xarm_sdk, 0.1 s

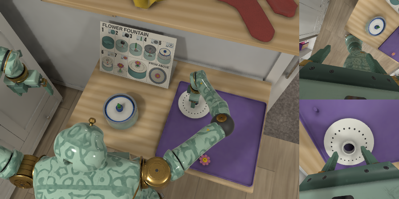R 510 -423 936, 0 0 -100, -95 31 0, 71. L 326 217 1367, 0 -1 -100, 2 -100 1, 110. Base. Camera -164 -280 2279, 45 6 -89, 3 -100 -6
right.set_servo_cartesian([510.5, -422.7, 936.5, 179.9, -0.1, -107.8])
right.set_gripper_position(547)
left.set_servo_cartesian([326.3, 216.9, 1367.5, 179.2, -0.2, 1.0])
left.set_gripper_position(850)
base.move(0.0, 0.0, 0.0)

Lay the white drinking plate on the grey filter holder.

right.set_servo_cartesian([510.8, -424.3, 934.6, 180.2, -0.3, -107.8])
left.set_servo_cartesian([326.3, 217.3, 1367.3, 179.2, -0.2, 1.0])
